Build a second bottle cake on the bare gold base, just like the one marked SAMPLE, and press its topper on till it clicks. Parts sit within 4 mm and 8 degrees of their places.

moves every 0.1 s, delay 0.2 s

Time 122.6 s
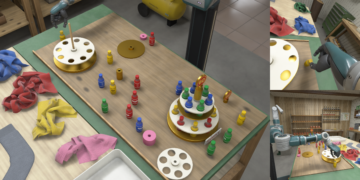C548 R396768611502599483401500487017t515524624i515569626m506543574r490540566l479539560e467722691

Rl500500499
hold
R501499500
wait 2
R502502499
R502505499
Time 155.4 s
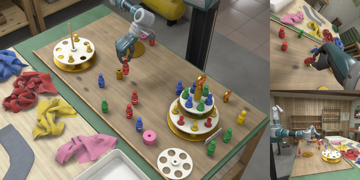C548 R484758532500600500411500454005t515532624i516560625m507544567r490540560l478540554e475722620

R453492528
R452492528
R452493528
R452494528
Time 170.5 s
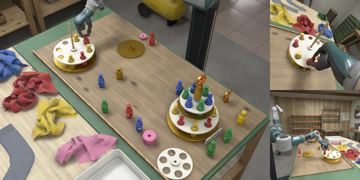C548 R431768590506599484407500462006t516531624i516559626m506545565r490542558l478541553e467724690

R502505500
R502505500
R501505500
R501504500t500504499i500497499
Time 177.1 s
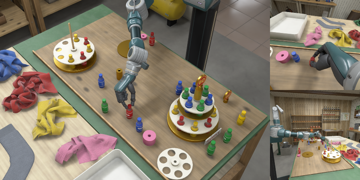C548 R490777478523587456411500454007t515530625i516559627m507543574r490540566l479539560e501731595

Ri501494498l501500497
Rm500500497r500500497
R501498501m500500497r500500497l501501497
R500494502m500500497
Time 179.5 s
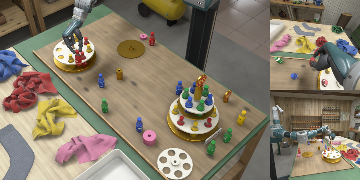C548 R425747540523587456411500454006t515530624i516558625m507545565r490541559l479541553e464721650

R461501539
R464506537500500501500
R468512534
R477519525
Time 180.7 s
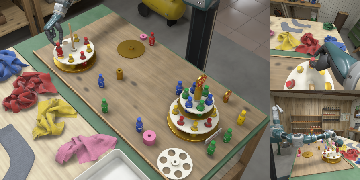C548 R400759564523587456411500454006t516530624i516558625m507545565r490541559l479541553e463725661

hold
hold
Rt500506499
hold
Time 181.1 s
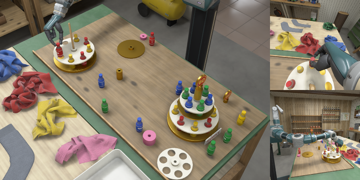C548 R400759563523587456411500454006t516530624i516558625m507545565r490541559l479541553e463725661

hold
hold
hold
R502498500
hold
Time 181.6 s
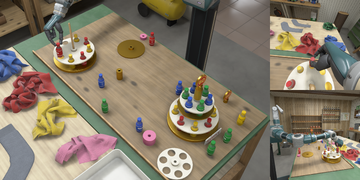C548 R400759563523587456411500454006t516530624i516558625m507545565r490541559l479541553e463725661

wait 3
R503499501
R504500501
R503502501
R502503501t500507498
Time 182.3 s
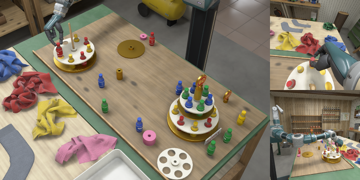C548 R401759563523587456411500454006t516530624i516558625m507545565r490541559l479541553e463725661

R502504500
R502504500
R502504500
R502504501
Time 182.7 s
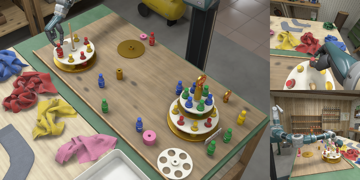C548 R401761564523587456411500454006t515530624i516558625m507545565r490541559l479541553e463726662

R501504501500500499500
R501504500
R501504500
R501504500
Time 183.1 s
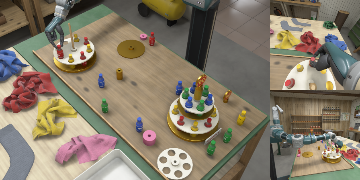C548 R401763564524587456411501454006t515530624i516558625m507545565r490541559l479541553e463727661

R501504501499501499500
R502504500
R501504501500500499500
R501504501
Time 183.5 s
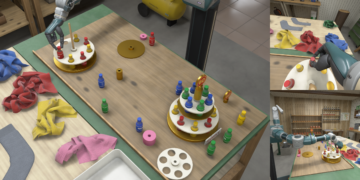C548 R401765564524586455411501455006t515530624i516558625m507545565r490541559l479541553e464728661

R501504501500500499500
R501504500
R501504500
R502504500
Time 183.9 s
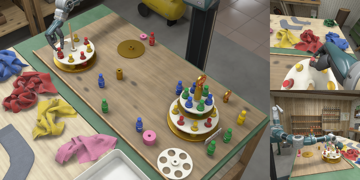C548 R400767564526586455411503454006t515530624i516558625m507545565r490541559l479541553e464729660

R502504500
R502504500
R502504500
R502504501
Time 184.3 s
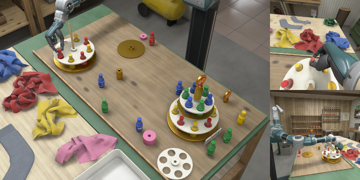C548 R400770564526586455411503454006t515530624i516558625m507545565r490541559l479541553e464730660

R502505501
R502504500t500503499i501497499
R502502500t499500500i500499500
Rt500499500i500501500
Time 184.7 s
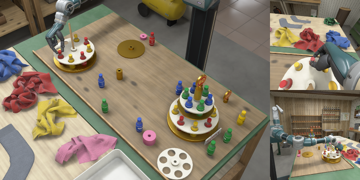C548 R400772564526586455411503454007t515530624i516559626m507545565r490541559l479541553e464731660

Rt500498500i499502500
Rt500498500
Rt500497500i499503500
Rt500493500i499510500m500499503r500500502l500499502
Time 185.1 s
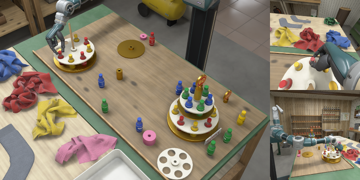C548 R400772564526586455411503454009t515528624i516560626m507545565r490541559l479541553e464731660

Rt500495500i500509500m500498504r500499505
Rt500498500m500500503
Rm499500502r500499505l500500502
R502498502m499500505r500500502
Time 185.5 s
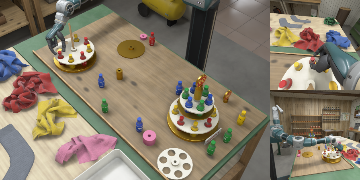C548 R400772564526586455411503454019t515523624i515570626m507543569r490540563l478540555e464731660

R502497507r500500502l500500502
R503495516m500500502
R505492527500499501500m500501501l501500502
R510488536501498501500
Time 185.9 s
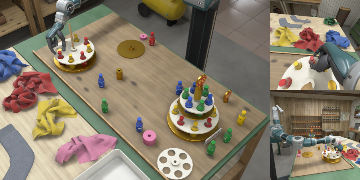C548 R400771567525586455411503454019t515523624i515571626m506543573r490540566l478540557e464731663

R520485541502497501500
R530484541502497501500m500500501l500499501
R538487537502496501500
R543492532502496501500
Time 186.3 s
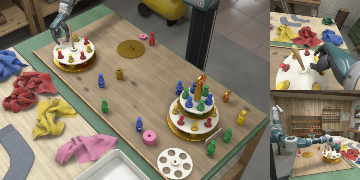C548 R407766583525587458412502452019t515523624i515571626m506544574r490540566l479540559e465727683

R546497529502496501500
R547499529503496502500
R546495531503495502500
R544489533502495501500
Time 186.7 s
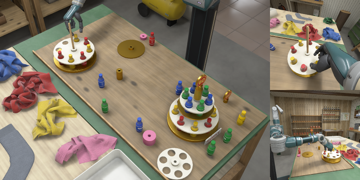C548 R423765595525589461415501448019t515523624i515571626m506543574r490540566l478539559e470723698

R542486534502496501500
R541486534502496501500
R540490534502496501500
R536496531e530480529
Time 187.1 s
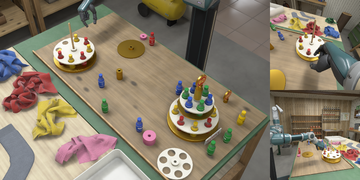C548 R442760611524591466418500443019t515523624i515571626m506543574r490540566l478539559e482711718

R529505524501498500500
R519511516
R510513508500499500500
R504510503
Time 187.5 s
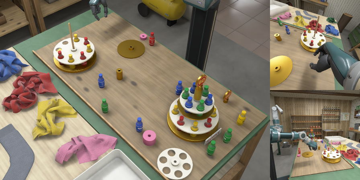C548 R454761622524592468420500440019t515523624i515571626m506543574r490540566l478539559e492704728

R502505500
hold
hold
hold
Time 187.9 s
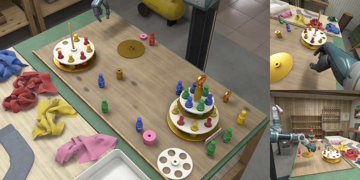C548 R454764623524591468420500440019t515523624i515571626m506543574r490540566l478539559e493704729

hold
hold
R501500499
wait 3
B500502500
B502510500
B504523500
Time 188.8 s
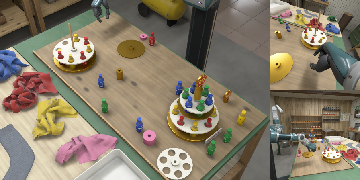C548 R454764623524591468420500440019t515523624i515571626m506543574r490540566l478539559e492704728

R503499497 B506537501
B508549501
B510557501
B511562501
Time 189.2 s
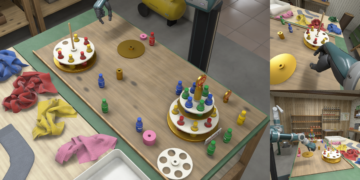C548 R462764614524591467420500440019t515523624i515571626m506543574r490540566l478539559e501704718

B511563502
B510562501
B509557501
B508550501
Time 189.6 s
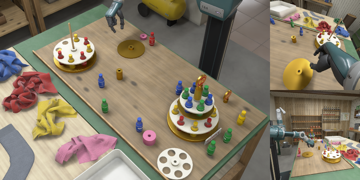C548 R480764594525591468420500440019t515523624i515571626m506543574r490540566l478539559e519704698

B507539501
B505527500
B502513500
hold
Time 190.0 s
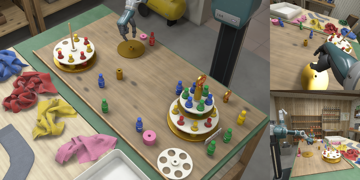C548 R493764579524592468420500440019t515523624i515571626m506543574r490540566l478539559e531704684

hold
hold
hold
hold
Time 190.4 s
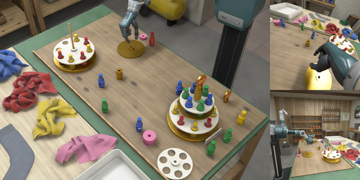C548 R494764578525591468420500440019t515523624i515571626m506543574r490540566l478539559e531704684

hold
hold
hold
R504496503
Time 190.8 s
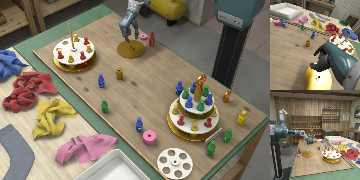C548 R494764578525591468420500440019t515523624i515571626m506543574r490540566l478539559e531704684

R509493507
R519496517501499501500
R528500528501498501500
R535498536502497501500
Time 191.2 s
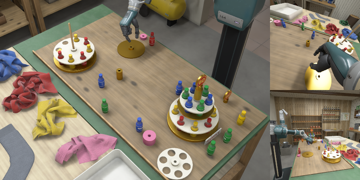C548 R496762580524592468420500439019t515523624i515571626m506543574r490540566l478539559e535701687

R539493539502496502500e553479524
R540494539502496502500e558484522
R537499537502496501500e557491519
R529510528502497501500e542497512
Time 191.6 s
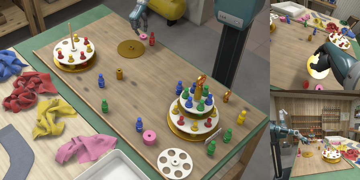C548 R510761595523593471423499436019t515523624i515571626m506543574r490540566l478539559e556692697

R519519518502497501500e522500506
R509520508
R503515502
R502508499
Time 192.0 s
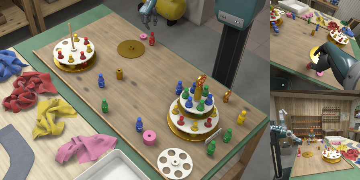C548 R521766607522594474426499433019t515523624i515571626m506543574r490540566l478539559e568691700

hold
hold
hold
hold
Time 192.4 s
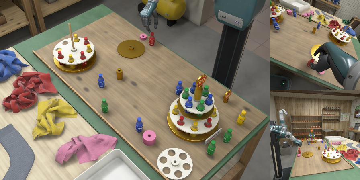C548 R521769607523594475426500433019t515523624i515571626m506543574r490540566l478539559e567691700

hold
R500500498
R499500498
R499501498
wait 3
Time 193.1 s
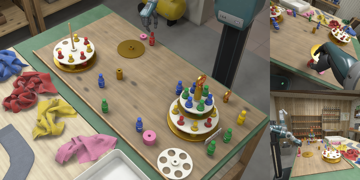C548 R521769607523594475426500433019t515523624i515571626m506543574r490540566l478539559e567691700

R501503499
R501506499
R500510499
R500512498t500502500i499496499
R500512498t500505500i500494499
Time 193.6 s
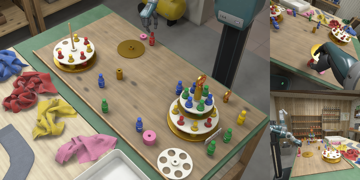C548 R521770607523594475426500433019t515523624i515571626m506543574r490540566l478539559e566691700

R501511499i500495500
R501508499t500504500i500496500
R501506498t500504500i500496500
Rt500504500i500495500
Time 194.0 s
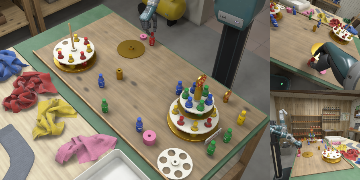C548 R521775607523594475426500433013t515527624i515566625m506543574r490540566l478539559e563691699

R501501499t500504500i500496500
Rt500504500i501495500
Rt500502499i500497499
Rt500505498i501494498m500500497r500501498l501501498
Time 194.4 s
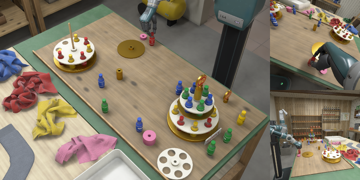C548 R521777607523594475426500433007t515531624i515561626m506544574r490540566l478539559e562692699

Rr500500497
R501499498t501508498i501494498m500500497r500500497l501500497
R499495498m500500497r500500497l500500498
R496489499m500500497r500500497l500500498
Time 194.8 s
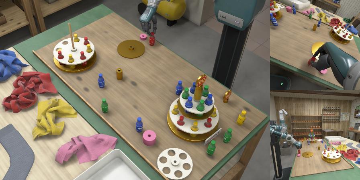C548 R521777607523594475426500433006t515531624i516560625m506544572r490540564l479540557e562692699

R488480499m500500497r500500497l500500498
R479472497500501500500
R467469495500505500500t500506499m500500497r500501498l500501498
R459471494500509500500
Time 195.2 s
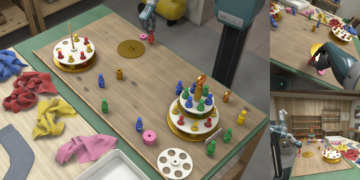C548 R517771607523594475426500433005t515532624i516560625m506544568r490540560l479540555e563691699

R453475494500512500500
R451478494500513500500
R450482494500514500500
R450484493500515500500e471506488
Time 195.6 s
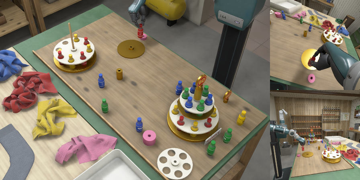C548 R502760605520594473419500441006t515532624i516560625m506544566r490541559l478541553e557691697

R449487493500515501500e470510487
R448488494500515501500
R449489494500516501500
R449490494500517501500
